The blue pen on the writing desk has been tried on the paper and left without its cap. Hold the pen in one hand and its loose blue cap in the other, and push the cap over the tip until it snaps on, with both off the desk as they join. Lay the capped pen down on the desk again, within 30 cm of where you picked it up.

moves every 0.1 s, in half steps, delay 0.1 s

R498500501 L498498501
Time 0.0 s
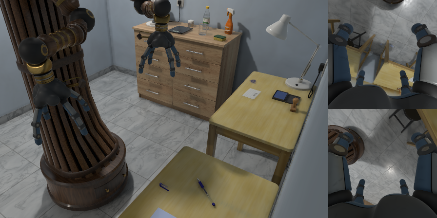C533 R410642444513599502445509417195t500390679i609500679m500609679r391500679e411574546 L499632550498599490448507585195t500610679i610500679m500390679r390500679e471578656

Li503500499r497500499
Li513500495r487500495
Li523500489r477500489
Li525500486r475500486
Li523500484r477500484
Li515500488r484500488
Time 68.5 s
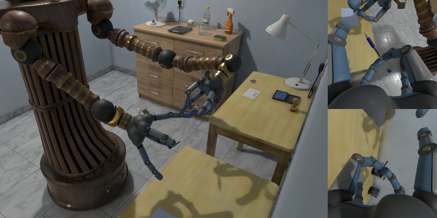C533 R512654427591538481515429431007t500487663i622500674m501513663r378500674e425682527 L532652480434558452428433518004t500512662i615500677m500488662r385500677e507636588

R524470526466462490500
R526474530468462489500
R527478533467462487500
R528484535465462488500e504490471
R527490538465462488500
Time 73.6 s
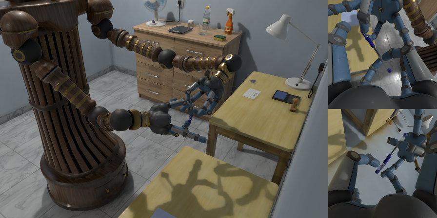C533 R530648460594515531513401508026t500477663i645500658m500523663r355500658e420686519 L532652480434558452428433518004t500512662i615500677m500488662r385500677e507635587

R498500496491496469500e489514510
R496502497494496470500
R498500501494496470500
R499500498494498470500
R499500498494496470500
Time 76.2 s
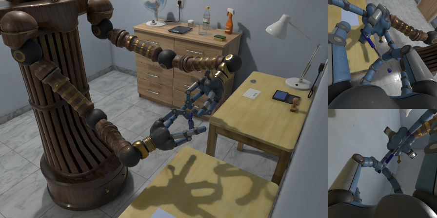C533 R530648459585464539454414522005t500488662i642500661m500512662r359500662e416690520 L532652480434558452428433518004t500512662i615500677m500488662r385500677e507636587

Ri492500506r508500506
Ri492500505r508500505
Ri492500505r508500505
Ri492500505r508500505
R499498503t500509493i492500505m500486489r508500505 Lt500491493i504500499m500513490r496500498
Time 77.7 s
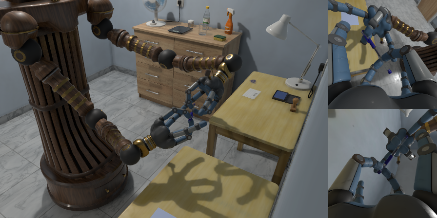C533 R530649462585464538454414522004t500488662i617500677m497512662r384500677e415692522 L532652481434558452428433518002t500510660i616500677m498488661r383500676e507636588

hold
Lt500486490m504523481r501500501
R501498511m505476479
R499496503
R498496496
R496496493 L493498495500500500500
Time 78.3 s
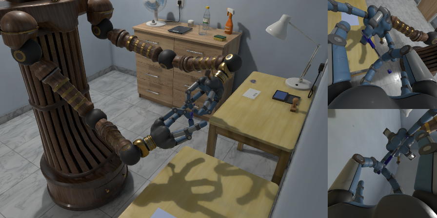C533 R530648461585464539454414522004t500488662i615500677m498512662r385500677e415691522 L532652481434558452428433518002t500510661i616500677m499488661r384500677e507636588

R496496493
hold
Rt500512491i499500501m504481484r501500501 L498498501
Rt500509494i496500502m504486489r504500502
Rt500506496i497500502m504489492r503500501
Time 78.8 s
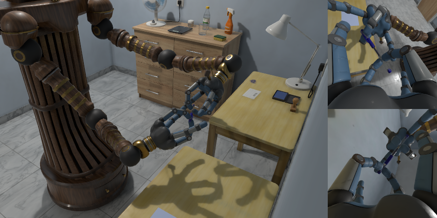C533 R530648460585464539454414522004t500488662i615500677m499512662r385500677e416691520 L532652480434558452428433518002t500511662i616500677m500488662r384500677e507636587

R497498499i499500501r501500500
R496498497t499507495i501500499r498500499
R497498495e510488493 L496498502
R496498493
Rt499508494i502500499m502487490
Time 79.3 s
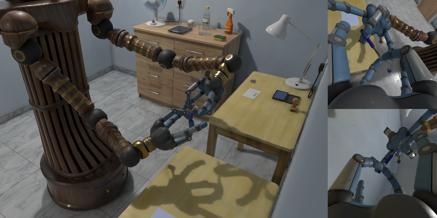C533 R530648459585464539454414521004t500488663i614500678m501512663r386500677e416690520 L532652480434558452428433518002t500511662i616500677m501489662r384500677e507636587

R496498495t499510492m501485487r499500500
Rt499511491m501482485
Rt500513489m501480483 Lt500485487m500523480
Rt499514487m500478480
Rt500507494m501488491 Lt500488489m500519484
R496500495t500499500m500499500 Lt500489491m500517487
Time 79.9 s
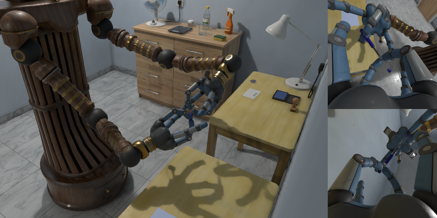C533 R530648459585464539454414521004t500488663i615500677m501512663r385500677e417689520 L532652480434558452428433518002t500511662i616500677m501489662r384500677e507635587

R495500494m500501500 Lt500490492m500515489
Rt500498500m500502500 Lt500491493m500513490
Rt500498500m500503500 Lt500492493
Rt500497500i502500499m500503500r498500499 Lt500492494m501512491
R490500498t500492500i513500493m499508500r486500493 Lt500493494
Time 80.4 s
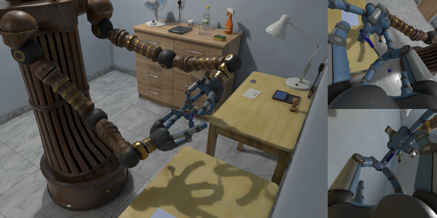C533 R530648458585464539454414522008t500486663i615500677m501513663r385500677e417689519 L532652480434558452428433518003t500511662i616500677m500488662r384500677e507635587

R477506489t500487500i517500491m499513500r481500489 Lm501511492
R458512474t500484500i522500488m499516500r481500488 Lm500511492
R440514456i515500490r484500489
R429510441i513500490r488500491 L496500495501496497500m500510492
R430504434i505500495r491500493 L495504489503490492500m501510493
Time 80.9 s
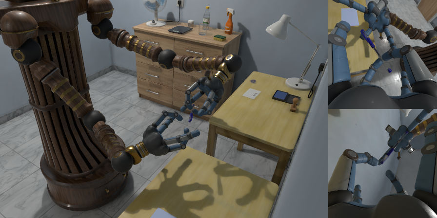C533 R521650452585465539454414522040t500469663i638500664m500529663r364500665e414692516 L532652480434558452428433518003t500512662i616500677m500488662r384500677e507636587

R432496433i508500493r495500495 L495510480505484484500
R433490435r497500497e499484449 L496518469507478479500e501522515
R431486436 L494522461506474477500
R430484439i503500497 L495528462506474477500
R431482440i503500497 L494532465506474477500
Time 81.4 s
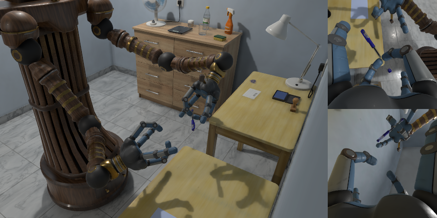C533 R502650434585464539454414522044t500468663i641500662m500532663r355500658e411690505 L532657473452569446417444502004t500511662i616500677m500488662r384500677e507642591

R433482446r499500500 L496532469506474477500
R443484457i503500497 L497536470506474477500
R460488473 L498538472508474476500
R479492488i503500497 L497542475508474476500
Ri504500497 L497542479506474475500e492516497
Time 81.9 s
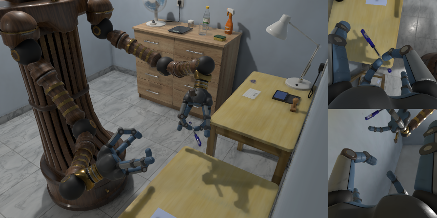C533 R486646420585465539454414522044t500468663i639500664m500532663r354500657e407688494 L532667463483581444410465476004t500511662i616500677m500488662r384500677e505649592

L497544481506474475500
R499498503 L499544485506474477500
Ri505500496 L499546485508476476500
Ri505500496 L499548485508476476500
Ri504500496 L499548489506478479500
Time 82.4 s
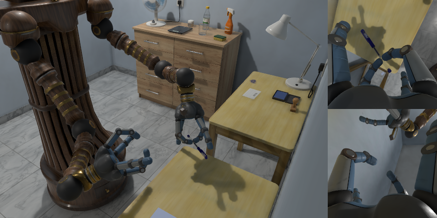C533 R485646420585464539454414522044t500468663i642500661m500532663r354500658e407688494 L533681457515585449413488453003t500511662i616500677m500488662r384500677e502653590

L500548491504484485500e485512483
Ri503500497 L502548495502490490500
Ri503500497 L505544496
L504536498
L502524499500500500500
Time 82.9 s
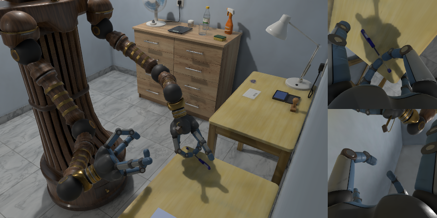C533 R485646420585464539454414522044t500468663i643500661m500532663r354500658e407688494 L535694454532583455419500441003t500511662i616500677m500488662r384500677e497658587

L498516501
Ri503500497 L498512501
L499510503
L499506503
Ri503500497 L499502503
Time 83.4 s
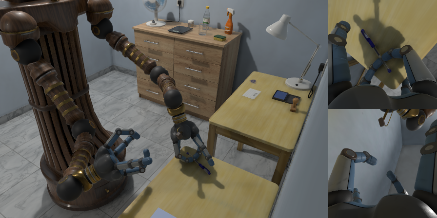C533 R485646420585464539454414522044t500468663i641500662m500532663r354500658e407688494 L535700454532584455419500441003t500511662i616500677m500488662r384500677e496660587

hold
Ri503500497
Ri506500494
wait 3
R500496504 L502498504m500510493
hold
hold
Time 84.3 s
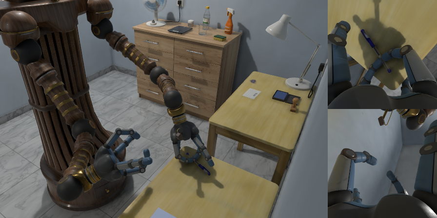C533 R485646420585464539454414522044t500468663i640500663m500532663r354500658e407688494 L535700454532584455419500441003t500511662i616500677m500488662r384500677e496660587

hold
Lt500496497m500505497
Lt500501500m500501500
Lm500499500
Lt500502500m500499500
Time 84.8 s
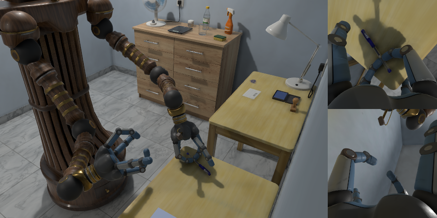C533 R485646420585464539454414522044t500468663i640500663m500532663r354500658e407688494 L535700454532584455419500441005t500513663i616500677m500488663r384500677e496660587

L499498503t500502499m500498499
Lt500503500m500497500
Lt500509500i512500494m500490500r488500493
Lt500513500i520500489m500486500r483500491
Lt500515500i520500488m500484500r479500487
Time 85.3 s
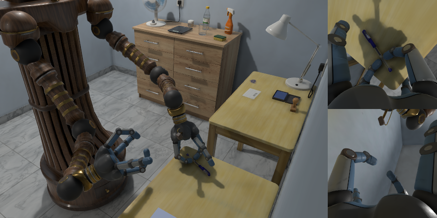C533 R485646420585464539454414522044t500468663i640500663m500532663r354500658e407688494 L535700454532584455419500441018t500519662i621500674m500482662r380500675e496660587

Li516500489m500489501r484500489
Li512500491r486500490
Li509500493r490500492
hold
Li502500498m500498501
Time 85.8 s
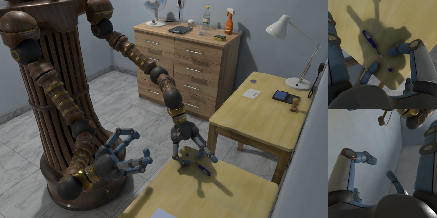C533 R485646420585464539454414522044t500468663i640500663m500532663r354500658e407688494 L535700454532584455419500441043t500532662i645500659m500469662r356500659e496660587

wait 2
Li503500497m500498501
hold
L499490503
L499474503i504500496e507484496
L495452509m499500500e513478500
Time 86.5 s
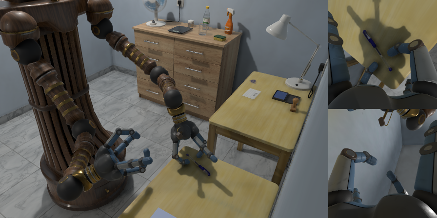C533 R485646420585464539454414522044t500468663i640500663m500532663r354500658e407688494 L535699454532584455419500441045t500532662i643500660m500467663r355500658e496660587

L487432520e515478504
L481420529m500501499e516482510
L476420536e518482514
L471428541
L468436544
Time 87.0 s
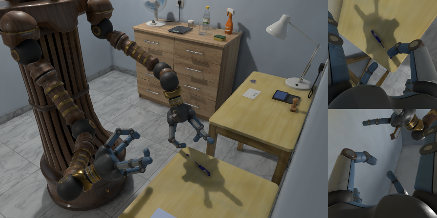C533 R485646420585464539454414522044t500468663i640500663m500532663r354500658e407688494 L530680461532583455419500441044t500532662i643500660m500467663r355500658e501655591

L473450540
L481468529
L489482519
hold
hold
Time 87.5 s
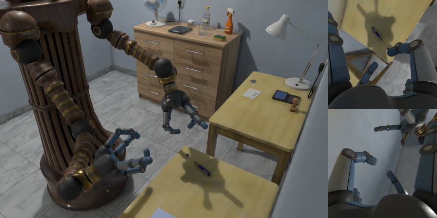C533 R485646420585464539454414522044t500468663i640500663m500532663r354500658e407688494 L525670468532583455419500441044t500532662i643500660m500468663r355500658e503655595

hold
hold
hold
hold
hold
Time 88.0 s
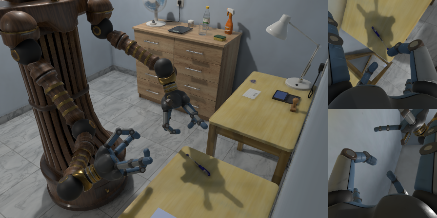C533 R485646420585464539454414522044t500468663i640500663m500532663r354500658e407688494 L525670468532584455419500441044t500532662i643500660m500468663r355500658e503655595

hold
hold
hold
hold
hold
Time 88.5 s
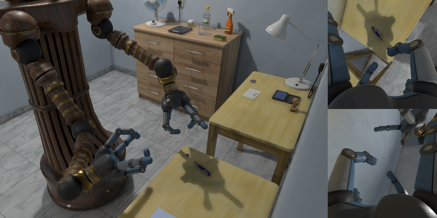C533 R485646420585464539454414522044t500468663i640500663m500532663r354500658e407688494 L525670468532584455419500441044t500532662i643500660m500468663r355500658e503655595

done
